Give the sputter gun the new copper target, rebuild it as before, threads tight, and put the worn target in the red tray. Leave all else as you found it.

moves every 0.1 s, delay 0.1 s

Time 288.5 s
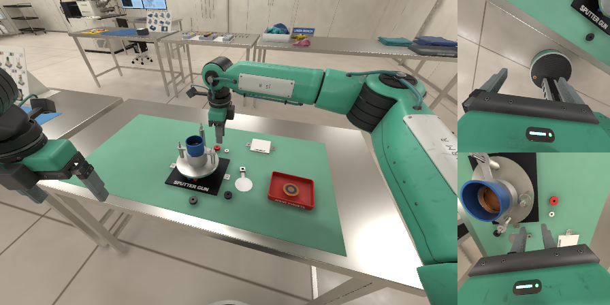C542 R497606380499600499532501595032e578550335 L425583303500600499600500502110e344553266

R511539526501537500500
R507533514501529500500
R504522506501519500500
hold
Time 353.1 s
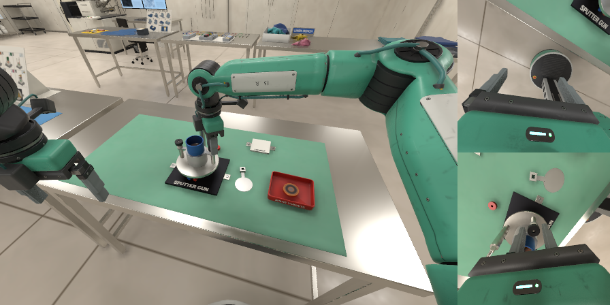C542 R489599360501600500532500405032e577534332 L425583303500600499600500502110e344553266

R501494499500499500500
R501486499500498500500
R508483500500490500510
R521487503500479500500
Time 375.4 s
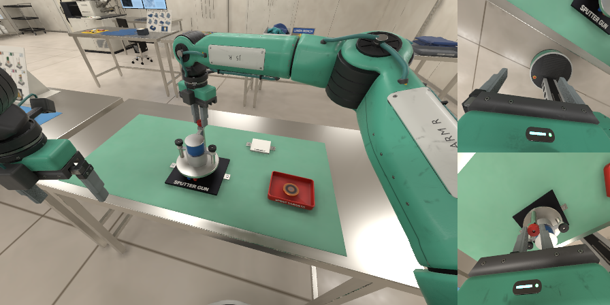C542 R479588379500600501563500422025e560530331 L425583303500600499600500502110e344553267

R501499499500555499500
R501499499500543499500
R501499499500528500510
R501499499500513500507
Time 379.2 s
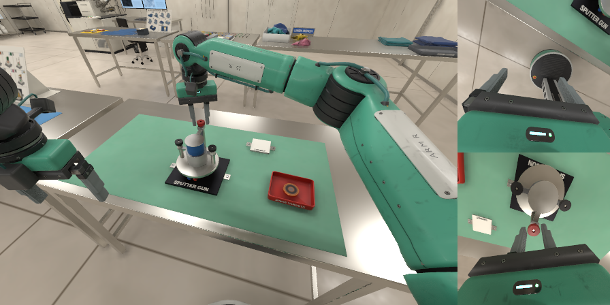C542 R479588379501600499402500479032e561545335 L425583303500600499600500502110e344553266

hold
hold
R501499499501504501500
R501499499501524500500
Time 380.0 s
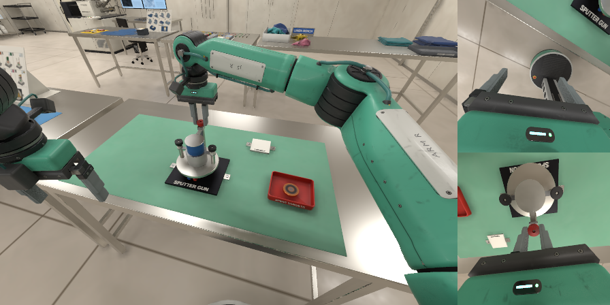C542 R479588379500600500405500532023e562544335 L425583303500600499600500502110e344553266

R501499499500557499500
R501499499500557499500
R501499499500557500500
R501499499500557500500
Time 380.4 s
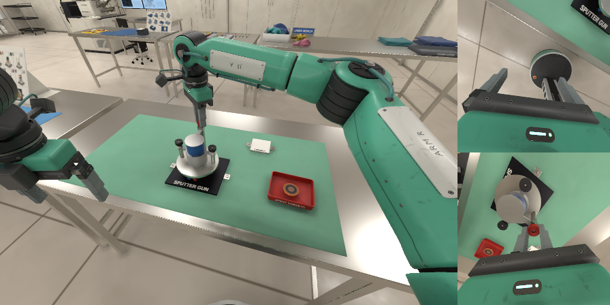C542 R479588379500600500470500595023e562542335 L425583303500600499600500502110e344553266

R501499499500557500500
R501499499500557500500e498492498
R501499499500557500500
R501499499500557500500
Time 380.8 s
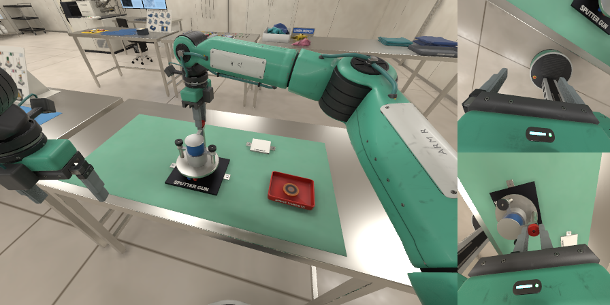C542 R479588379500600500541500591023e562539334 L425583303500600499600500502110e344553266

R501499499500557500500
R501499499500557499500
R501499499500557499500
R501499499500557499500
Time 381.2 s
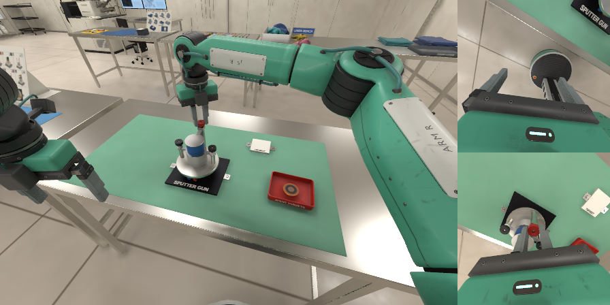C542 R479588379500600500595500531023e562537333 L425583303500600499600500502110e344553266

R502499499500558499500
R502499499500558499500
R502499499500557499500
R502499499500557499500e494490496
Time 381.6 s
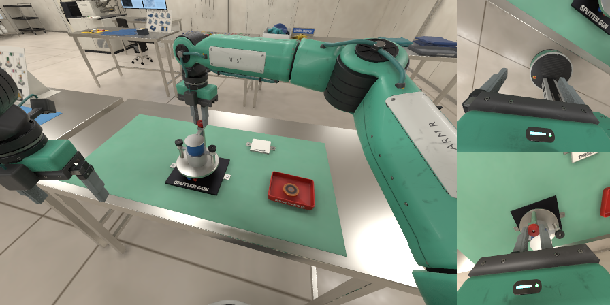C542 R480588379500600501580500441023e561533332 L425583303500600499600500502110e344553266

R502499499500555499500
R502500499500542499500
R502500499500527500510
R501500499499513500509
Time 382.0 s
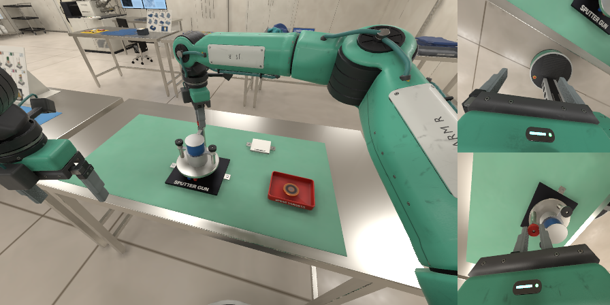C542 R480588379500600501529501404023e560529331 L425583303500600499600500502110e345553267

hold
R501499499500501500500
R501498499501497500500
R501498498500477500500
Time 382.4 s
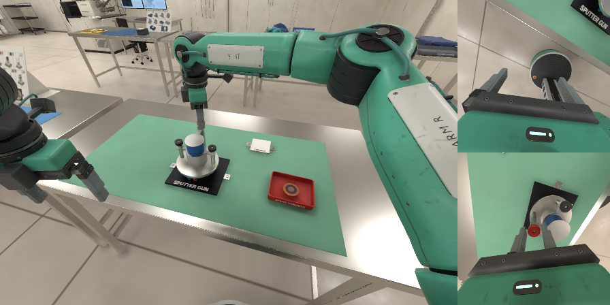C542 R480588379500600500517500401032e560529331 L425583303500600499600500502110e344553266

R501499498500456500500
R501500499500446500500
R501499499500445501500
R501499499500444501500
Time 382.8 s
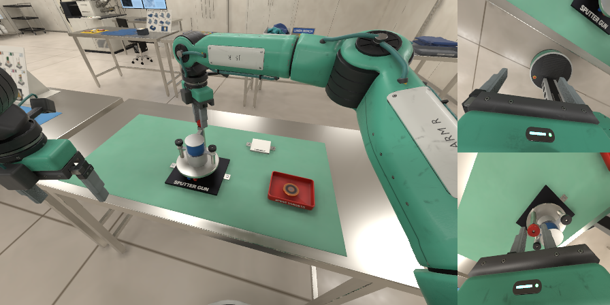C542 R480588379501600500564500423032e560532332 L425583303500600499600500502110e344553266

R501499499501444501500
R501499499501444500500
R502499499500445500500
R501499499500445501500
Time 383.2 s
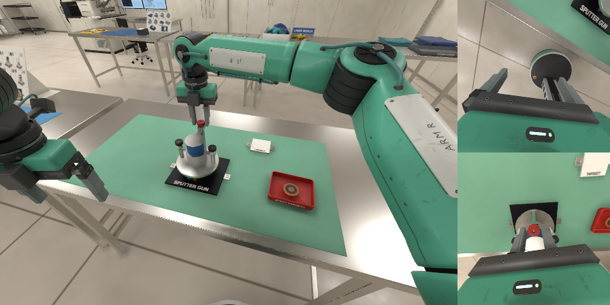C542 R479588379500600501600500494032e561535333 L425583303500600499600500502110e344553266

R501499499500444501500e499506502
R501499499500444500500
R501498499500444500500
R501499499500444501500
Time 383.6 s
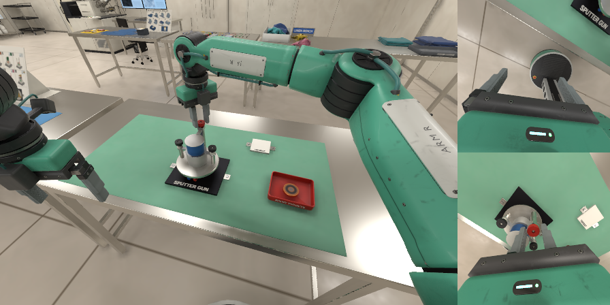C542 R479588379500600500565500576032e561539334 L425583303500600499600500502110e344553266

R502499499500444501500
R502500498500444501500
R501499499500445500500
R500499499500445500500
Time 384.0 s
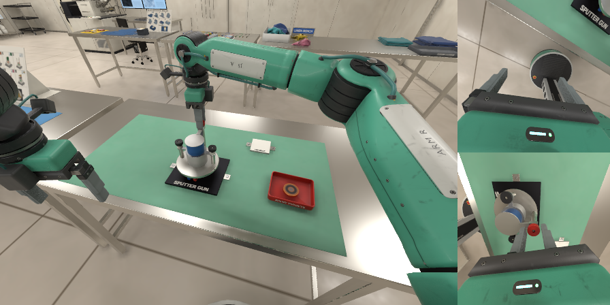C542 R480588379500600500489500599032e562542335 L425583303500600499600500502110e344553266

R500499498500444501500
R502499499500444501500
R502499499500444501500
R501499499500444500500
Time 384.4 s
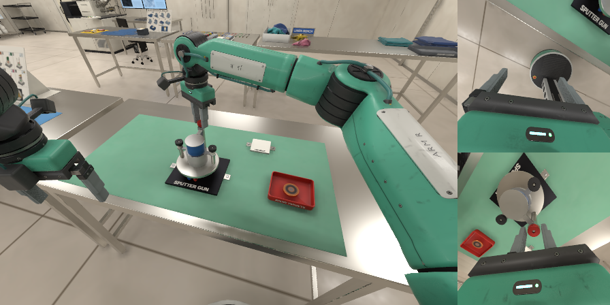C542 R480588379500600499420500560032e562544335 L425583303500600499600500502110e344553266

R501499499501444500500
R501499499500445500500
R501499499500448501500e498501500
R501499499500467501500
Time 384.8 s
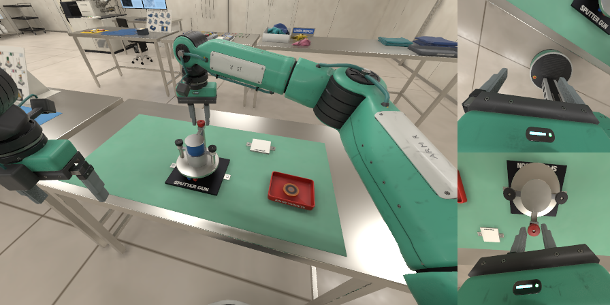C542 R480588379500600499400500493032e561546336 L425583303500600499600500502110e344553266

R502499499500488500500
hold
R501499499500500500468
hold
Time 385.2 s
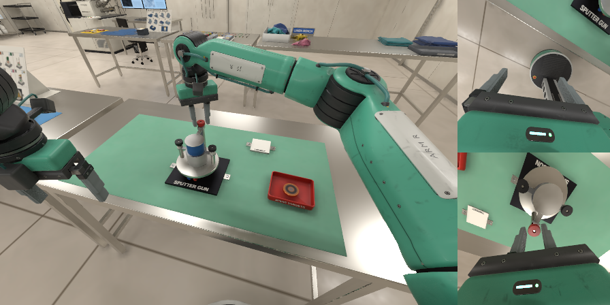C542 R480588379500600499407500464032e561545335 L425583303500600499600500502110e344553266

hold
hold
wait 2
R501499499500522500504
R501499499500544500500
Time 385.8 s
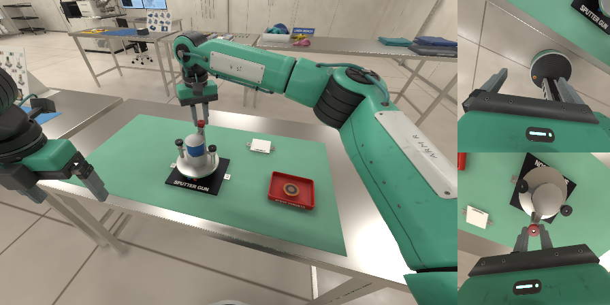C542 R480588379500600499405500467024e561545335 L425583303500600499600500502110e345553267

R501499499500553500500
R501499499500554499500
R501499499500555499500
R501499499500555499500
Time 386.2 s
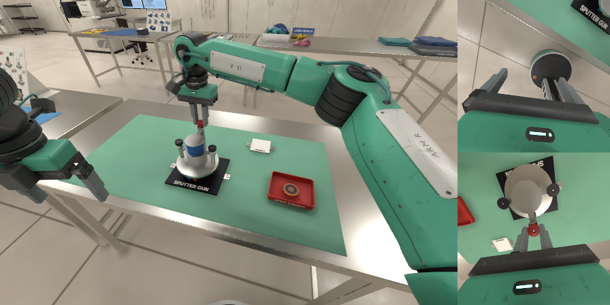C542 R479588379500600499410500543024e562544335 L425583303500600499600500502110e344553267

R501499499500554499500
R501499499500554499500
R501499499500554499500
R501499499500555499500
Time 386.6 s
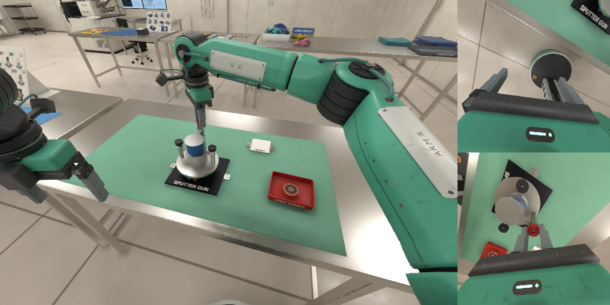C542 R479588379499600500467500594024e562542335 L425583303500600499600500502110e344553267

R501499499500555499500
R501499499500554499500
R501499499500554500500
R501499499500554500500
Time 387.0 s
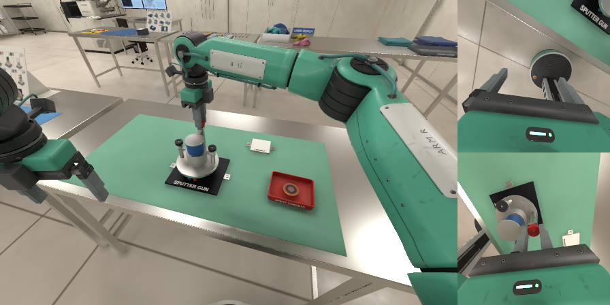C542 R479588379499600500553500585024e562540334 L425583303500600499600500502110e344553267

R501499499500554500500e497492498
R501499499500555500500
R501499499500555499500
R501499499500554499500
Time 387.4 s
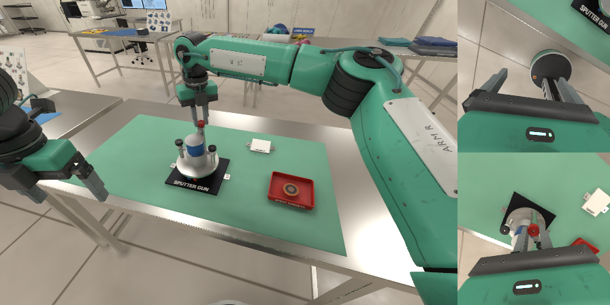C542 R479588379500600501595500530024e562537334 L425583303500600499600500502110e344553267

R501499499500554500500
R502499499500554500500
R502499499500554500500
R502499499500554499500
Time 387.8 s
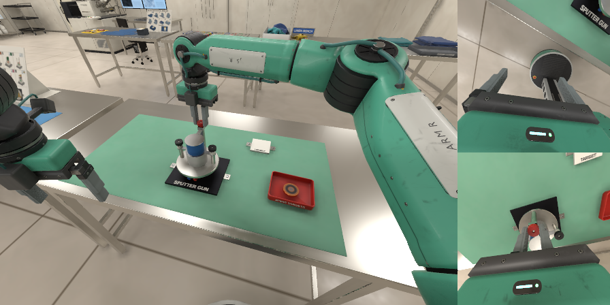C542 R480588379500600501589500454024e561534333 L425583303500600499600500502110e344553266

R501499499500550499500
R501499499500546500500
R501499499500543500504
R502499499500539500500
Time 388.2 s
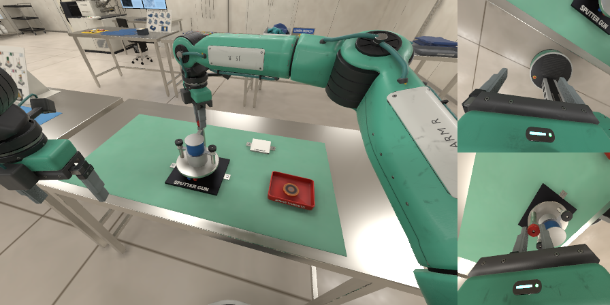C542 R480588379500600501539500408026e560531332 L425583303500600499600500502110e344553267

R501499499500525500500
hold
R501499499500501500504
R501499499500500500500
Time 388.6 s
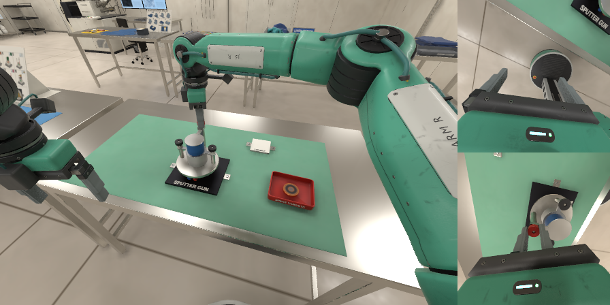C542 R480588379501600500509500400024e560529331 L425583303500600499600500502110e344553267

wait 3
R501499499500511500500
R501499499500520500500
R501499499500516500500
hold
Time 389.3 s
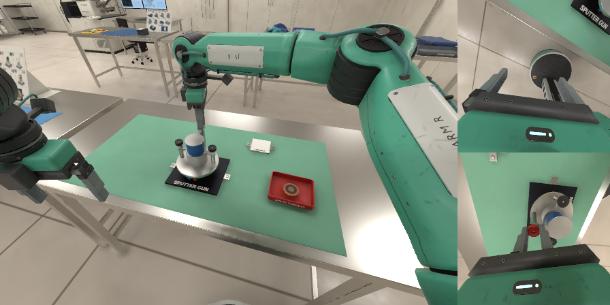C542 R480588379501600500496500400024e560529331 L425583303500600499600500502110e344553267

hold
R501499499500502500510
R501499499500502500508
R501497499500499500500
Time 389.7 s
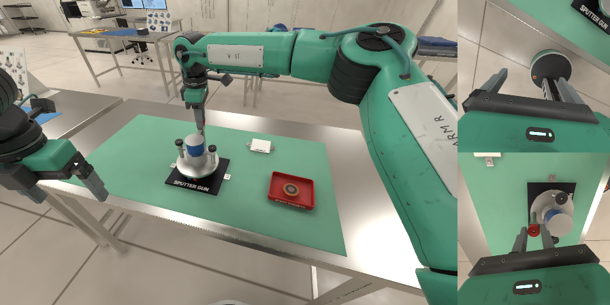C542 R480588379501600500490500400034e560529331 L425583303500600499600500502110e344553266

R501490499500489500500
R503481497500480500540
R510472492500475501540
R519467485500474501540e521484494
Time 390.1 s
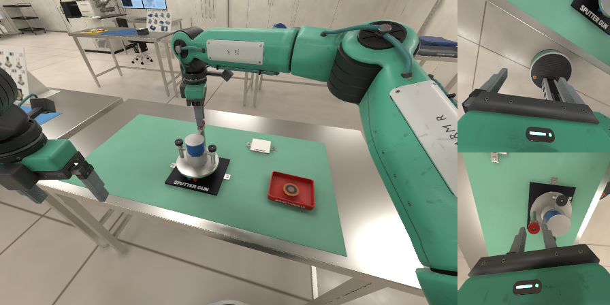C542 R480583378501600500509500400056e562526330 L425583303500600499600500502110e345553266

R529470478500474500540
R535478472500474500525
R538486469500474500500
R540492469500474500500
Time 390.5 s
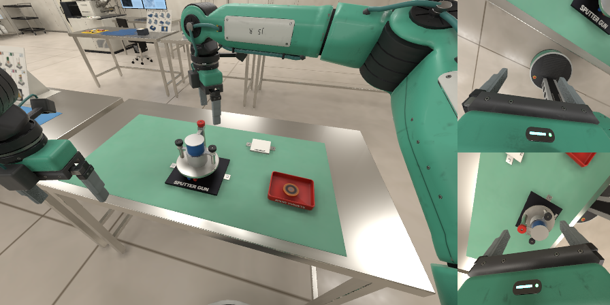C542 R490573371500600500542500409110e573521327 L425583303500600499600500502110e344553267

R539499469499474500500
R536507471499475500500
R524513480499480500500
R512516490499486500500
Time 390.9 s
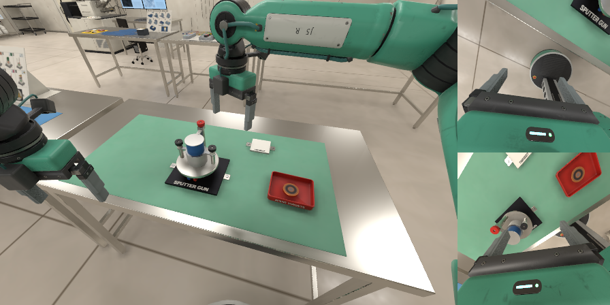C542 R505572358500600501573501431110e592522323 L425583303500600499600500502110e344553266

R504511496500493500500
hold
R501500498500500500500
hold
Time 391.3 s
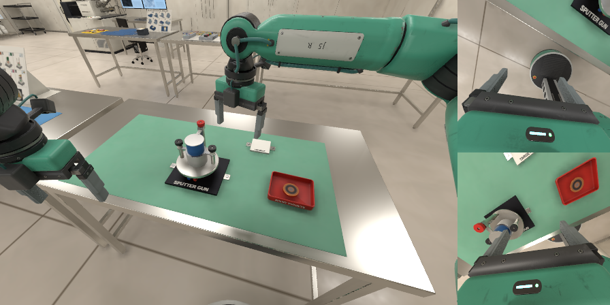C542 R508577356500600501581500441110e596525323 L425583303500600499600500502110e344553266

hold
hold
hold
hold
